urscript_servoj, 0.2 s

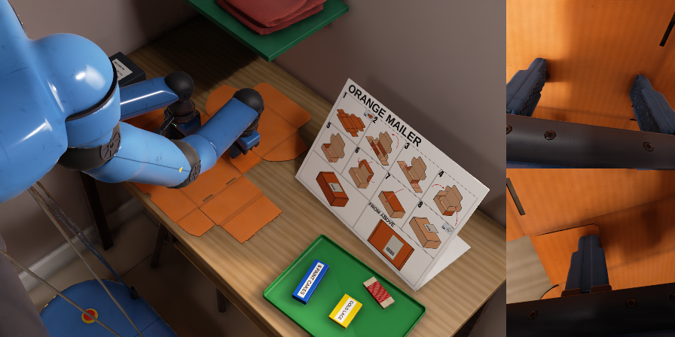R joints -20 29 48 13 -73 16, 557 5 24, 0 23 -97, -1 97 23, 0. L joints -15 10 76 0 -86 15, 477 112 15, 0 0 -100, -1 100 0, 94. Torso joints 734. Base. Camera -182 -870 1381, 42 46 -78, 74 -68 0
servoj([-0.3429, 0.5014, 0.8448, 0.2245, -1.2775, 0.2794]) # right
rq_move(255) # right
servoj([-0.2534, 0.1682, 1.3324, -0.0005, -1.4998, 0.2644]) # left
rq_move(1) # left
set_torso([0.734])
set_base([0.000, 0.000, 0.0000])

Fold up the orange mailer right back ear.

servoj([-0.3370, 0.5136, 0.8085, 0.2408, -1.2531, 0.2620]) # right
servoj([-0.2517, 0.1733, 1.3005, 0.0008, -1.4763, 0.2603]) # left
rq_move(0) # left
